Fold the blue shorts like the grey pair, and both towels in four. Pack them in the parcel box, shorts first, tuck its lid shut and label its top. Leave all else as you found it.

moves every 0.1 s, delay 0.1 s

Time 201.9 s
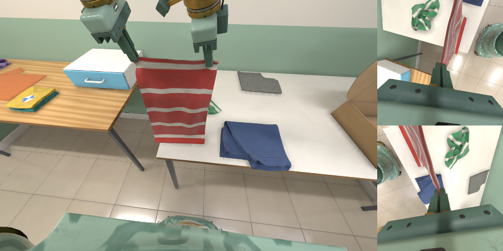C552 R513543339522594527508471595003e561488284 L460540344513595528491529405003e394512295 E506551

hold
hold
hold
hold
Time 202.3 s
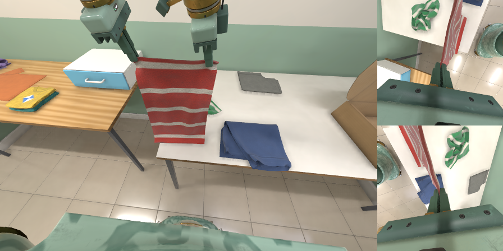C552 R513543339522594527508471595003e561488284 L460540344513595528491529405003e394512295 E506551

hold
hold
hold
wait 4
R501507508501500500500 L501507509501500500500
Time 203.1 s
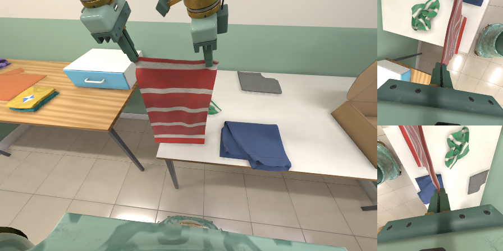C552 R513543339522594527508471595003e561488284 L460540344513595528491529405003e394512295 E506551

R502516518 L502515518502500500500
R503520522501500499500 L502520522
R502519521 L502519521502500500500
R502518520502500500500 L502518519
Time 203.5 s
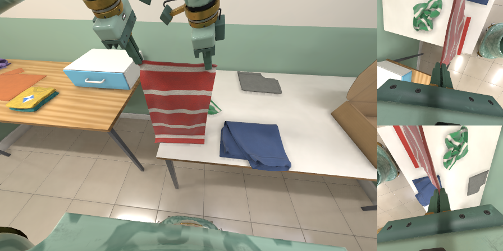C552 R513548344523593527509470595003e559492287 L461545349513595529491531405003e396516298 E506551

R502519519502500500500 L502518519502500500500
R502519519502499500500 L502520520
R502519519502499500500 L502520519502500500500
R502519518502500500500 L502519518502500499500
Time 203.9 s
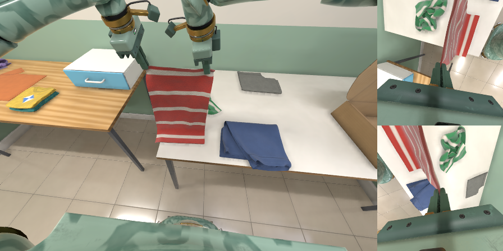C552 R514557354523593530508468594003e557499292 L461554360513594531491532406003e399522301 E506551

R502519518502500500500 L502519518502500499500
R502520519503500500500 L502520519503500500500
R502521520503500501500 L502520520503500500500
R502521521503499501500 L502520521503500499500
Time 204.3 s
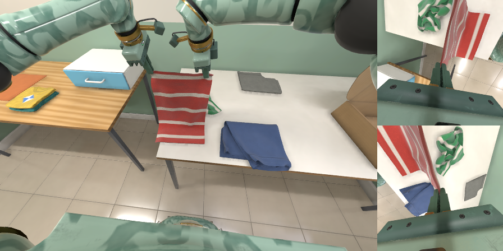C552 R515565362523592531508466594003e554507295 L462562367513594533491534406003e402528304 E506551

R502521521503499501500 L502521521504500499500
R502521520504499501500 L502522520504500500500
R502521520504499501500 L502521520503500500500
R502521518503499501500 L502520518503500500500
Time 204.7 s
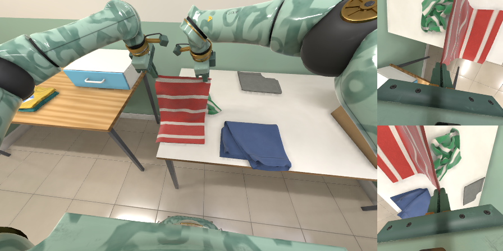C552 R516575371521591535508463592003e552516298 L463572376514592537491538408003e406535307 E506551

R502521515503499501500 L502520515504500499500
R501520511504499501500 L501520510504500499500
R501519506504499501500 L501519506503500500500
R500518501503500500500 L501518501503500500500
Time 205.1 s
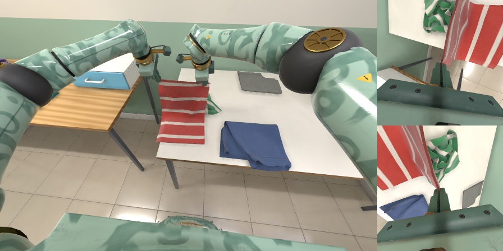C552 R517586379519590540508458591003e549525300 L464583384514590541491542410003e409541308 E506551

R500517496502500500500 L500518495
R498516491502500500500 L498517489502500499500
R498516487502500500500 L498516486502500499500
R499516484502500500500 L499516483502500500500
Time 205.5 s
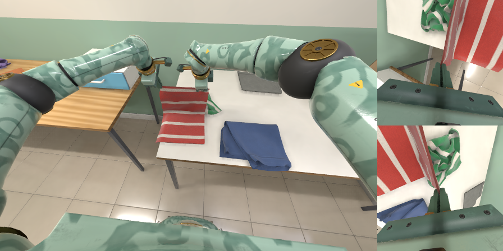C552 R516594378519588543508455589003e551527301 L464591383514589544492545411003e406545306 E506551

R499515483 L499516481502500500500
R499515482501500500500 L498516481
R498515483502500500500 L498516481501500499500
R498515484502500500500 L499516482502500500500
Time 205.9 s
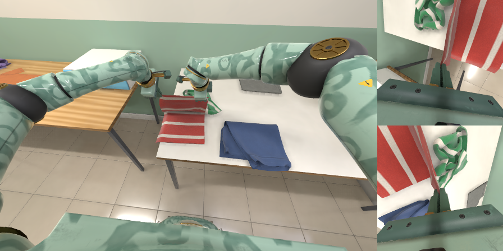C552 R516601371519587545508453588003e556527301 L463598376514588546492547412003e400549303 E506551

R499515484502500500500 L499515483503500500500
R499515483503500500500 L499515483
R499515483503500500500e504505501 L498515482502500500500
R499514483502500499500e503507501 L498516482503500499500
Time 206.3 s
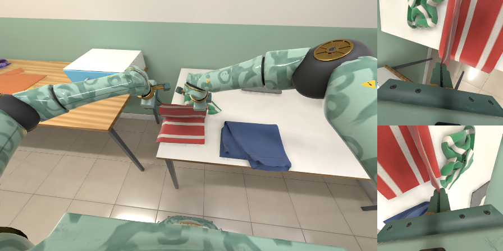C552 R515608364519585548508450586003e558528301 L462605368514586549492550414003e396553299 E506551

R499514483502500499500e502504500 L498516482503500499500
R498514482503500500500 L499515481503500500500
R498514482503500500500 L499515480503500500500
R499514481503500500500 L499515480503500500500
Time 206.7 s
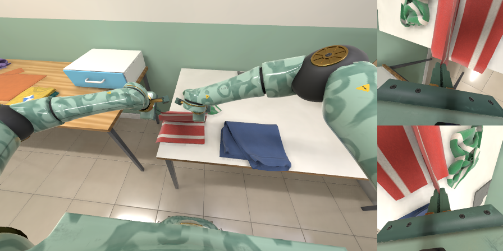C552 R515614357520583552507446584003e559530301 L461612360515584553492554416003e392557295 E506551

R498513482 L498514481
R499508489501500500500 L499508488501500500500
hold
R500500499 L500500499
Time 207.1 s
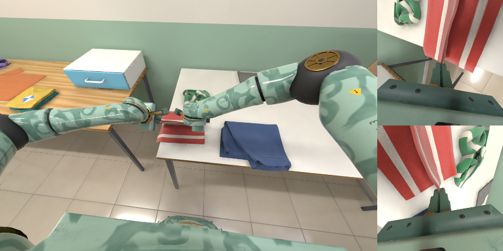C552 R514620350520582554507444582003e559532302 L461618353515582555492556418003e389560292 E506551

hold
hold
L500499500
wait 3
R499503494502499500500 L499504493502500499500
